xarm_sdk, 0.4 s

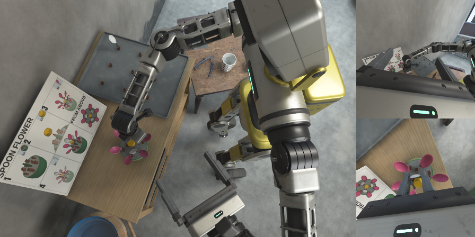R 491 35 149, -3 -3 -100, -71 70 0, 27. L 332 233 578, 43 -89 -16, -90 -40 -19, 110. Base. Camera 356 283 1113, -4 -29 -96, -99 12 0
right.set_servo_cartesian([490.7, 34.8, 148.5, -179.9, -2.2, -134.4])
right.set_gripper_position(211)
left.set_servo_cartesian([332.2, 233.5, 578.2, -131.0, -75.5, -114.2])
left.set_gripper_position(850)
base.move(0.0, 0.0, 0.0)

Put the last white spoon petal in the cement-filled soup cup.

right.set_servo_cartesian([490.6, 34.8, 151.4, -180.0, -2.1, -134.4])
right.set_gripper_position(358)
